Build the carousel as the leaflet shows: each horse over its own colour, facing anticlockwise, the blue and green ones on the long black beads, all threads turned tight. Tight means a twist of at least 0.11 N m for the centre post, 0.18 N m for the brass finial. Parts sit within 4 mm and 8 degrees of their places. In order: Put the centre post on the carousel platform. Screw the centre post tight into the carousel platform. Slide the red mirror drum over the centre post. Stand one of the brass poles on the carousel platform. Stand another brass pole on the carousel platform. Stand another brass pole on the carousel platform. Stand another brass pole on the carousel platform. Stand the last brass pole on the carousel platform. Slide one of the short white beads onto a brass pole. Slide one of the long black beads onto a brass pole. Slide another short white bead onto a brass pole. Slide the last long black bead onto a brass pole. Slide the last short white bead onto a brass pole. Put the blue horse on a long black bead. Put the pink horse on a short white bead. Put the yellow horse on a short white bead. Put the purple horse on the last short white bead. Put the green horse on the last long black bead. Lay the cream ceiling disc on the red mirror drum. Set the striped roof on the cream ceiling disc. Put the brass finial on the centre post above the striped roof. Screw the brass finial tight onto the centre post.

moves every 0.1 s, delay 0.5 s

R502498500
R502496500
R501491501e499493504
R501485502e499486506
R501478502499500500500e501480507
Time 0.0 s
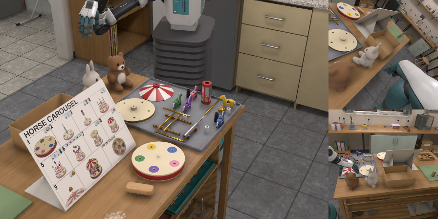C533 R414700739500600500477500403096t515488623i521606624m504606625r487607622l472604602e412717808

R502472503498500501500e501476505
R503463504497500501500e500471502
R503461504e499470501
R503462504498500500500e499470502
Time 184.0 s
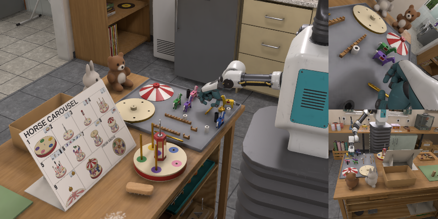C533 R548758661501600500415501552009t517530606i518563608m507544574r490540566l478539559e630690599

hold
R501498498
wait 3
R499506499
R499514500500500501500
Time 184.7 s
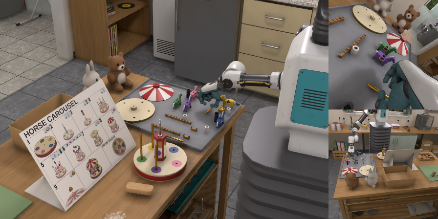C533 R548758661500600500415500552009t517530606i518563608m507544574r490540566l478539559e628691599

R499518499
R499514499
R499510499
R500506499
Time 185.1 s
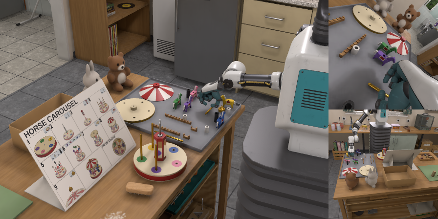C533 R549758661500600500415500552009t517530606i518563608m507544574r490540566l478539559e629690599

hold
hold
hold
Rt500505500i500495500
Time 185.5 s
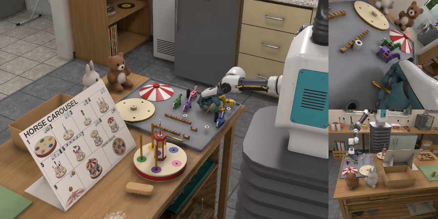C533 R548765661499600500415500552009t517530606i518563608m507544574r490540566l478539559e625693596

hold
Ri501495500
R500499499t500502500i501495500
Ri501495500
Rt500502500i500495500
Rt500503500i500498500
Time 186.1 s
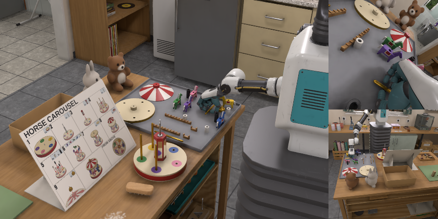C533 R548766661499600500415500552007t517531607i518563608m507544574r490540566l478539559e624694596

Rt500500499i500499499
Rt501501498i501498498m500500497r500500497l501500498
hold
R499494499t500503498i500496499m500500497r500500497l501500497
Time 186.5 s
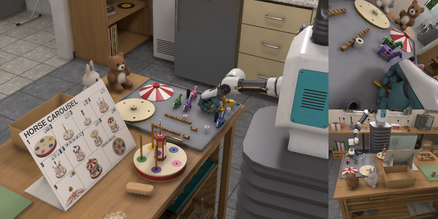C533 R548766661499600500415499552000t517535607i519556608m507544574r490540566l478539559e624694596

R500484498t500503499m500500497r500500497
R497475491498500501500m500500497l500500498
R491470479494500504500t500503499m500500497r500500497l500500498
R484468466490500507500m500500497r500501498l500501498
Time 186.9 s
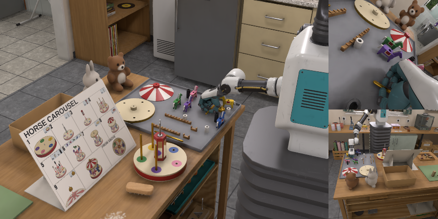C533 R548767661500600500415500552000t517535606i519555607m507544573r490540565l478539559e624694596

R480468459487499510500r500501498
R479470455486499511500
R478470454485499511500i501497498r500501499l500501499
R479471454485499510500
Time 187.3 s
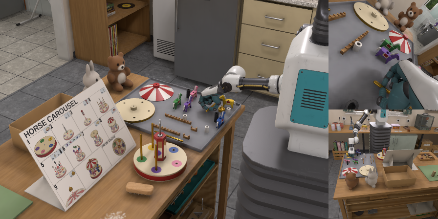C533 R548762660499600499415500552000t518536606i519554608m507544569r490540561l479539556e628692597

R479472454485499511500
R480475454485500511500
R480476455485500511500
R481478456486500510500
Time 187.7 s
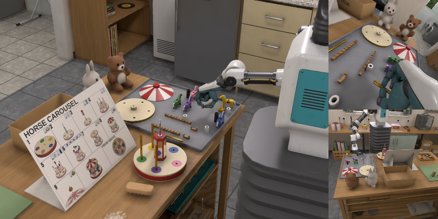C533 R541750645487598484415498552000t517536606i519554608m507544566r490541559l479540554e635687600

R482481458486500510500
R483483458485501510500
R484485458485501510500
R484487460485501510500
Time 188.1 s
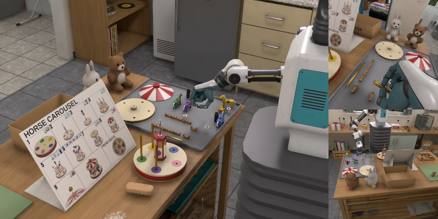C533 R532739626474590465415496552000t517536606i519554608m507544566r490541559l478541553e639684600

R485489461485501510500
R485491462485501510500
R486494463485501510500
R487496465486501509500
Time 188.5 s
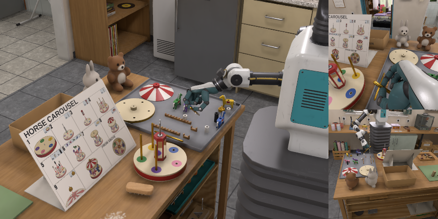C533 R525731609462577448416494554000t517536606i519554608m507544566r490541559l478541553e640688596

R489497466486501509500
R489499468485501509500
R491501471485502509500
R491503472486502509500
